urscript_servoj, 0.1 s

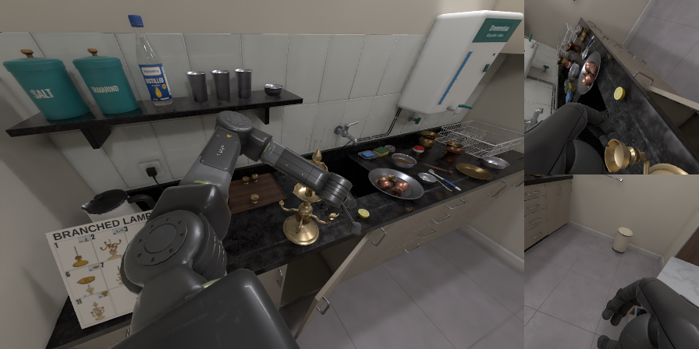R joints 87 123 -99 63 138 -69 -50, 96 -733 221, 9 32 -94, 96 -27 0, 19, tips 15 30 124, 23 64 125, 7 64 125, -10 40 66, -22 39 59. L joints 98 56 -117 116 42 -63 58, 479 280 168, 6 34 -94, -98 22 2, 35, tips 15 -20 124, 24 -69 125, 6 -71 125, -10 -43 56, -22 -42 51. Torso joints 381. Base. Head 57 38. Camera 36 71 666, 43 66 -61, 84 -54 0
servoj([1.5133, 2.1522, -1.7257, 1.1026, 2.4104, -1.2010, -0.8706]) # right
rq_move(204) # right
set_thumb([0.015, 0.030, 0.124]) # right
set_index([0.023, 0.064, 0.125]) # right
set_middle([0.007, 0.064, 0.125]) # right
set_ring([-0.010, 0.040, 0.066]) # right
set_little([-0.022, 0.039, 0.059]) # right
servoj([1.7167, 0.9794, -2.0380, 2.0170, 0.7266, -1.1035, 1.0071]) # left
rq_move(163) # left
set_thumb([0.015, -0.020, 0.124]) # left
set_index([0.024, -0.069, 0.125]) # left
set_middle([0.006, -0.071, 0.125]) # left
set_ring([-0.010, -0.043, 0.056]) # left
set_little([-0.022, -0.042, 0.051]) # left
set_torso([0.381])
set_base([0.000, 0.000, 0.0000])
set_head([0.9983, 0.6631])

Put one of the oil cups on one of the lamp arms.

set_index([0.023, 0.063, 0.125]) # right
set_middle([0.006, 0.064, 0.125]) # right
set_ring([-0.010, 0.040, 0.065]) # right
servoj([1.7021, 0.9767, -2.0401, 2.0134, 0.7101, -1.0982, 1.0175]) # left
rq_move(202) # left
set_thumb([0.016, -0.029, 0.123]) # left
set_index([0.023, -0.064, 0.124]) # left
set_middle([0.006, -0.066, 0.124]) # left
set_ring([-0.010, -0.044, 0.056]) # left
set_little([-0.021, -0.041, 0.051]) # left
set_base([0.000, 0.000, -0.0002])
